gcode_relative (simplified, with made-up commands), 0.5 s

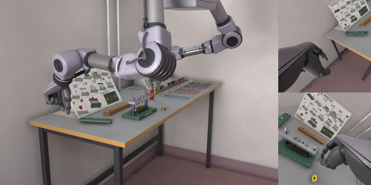R 318 -392 146, 0 9 -100, 100 -2 -1, 2, tips 14 33 124, 21 56 126, 5 44 65, -12 42 58, -28 40 52. L 353 300 181, -4 -14 -99, -97 26 0, 15, tips 15 -25 124, 22 -67 126, 5 -44 74, -11 -40 66, -27 -38 59. Base. Camera -421 1088 496, 48 -85 -23, -87 -49 0

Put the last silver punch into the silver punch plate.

T1 G91 G1 X34.6 Y80.1 Z11.9 A0.1 B0.0 C-8.4 S0.5
